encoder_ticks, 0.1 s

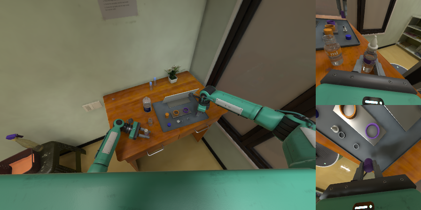R joints 53 45 -74 85 -115 77 -28, 601 -305 74, 0 0 -100, 92 -39 0, 27. L joints 7 8 -10 77 80 -89 81, 464 57 21, -17 -93 -33, -98 18 -1, 31. Torso joints 725. Base. Head -1 52. Camera 130 -3 776, 62 -1 -79, -2 -100 0
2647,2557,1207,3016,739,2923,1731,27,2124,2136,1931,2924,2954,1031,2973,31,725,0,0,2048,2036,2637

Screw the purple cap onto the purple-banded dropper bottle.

2668,2537,1174,3072,734,2943,1595,20,2124,2136,1931,2923,2953,1031,2972,26,725,0,0,2048,2035,2636
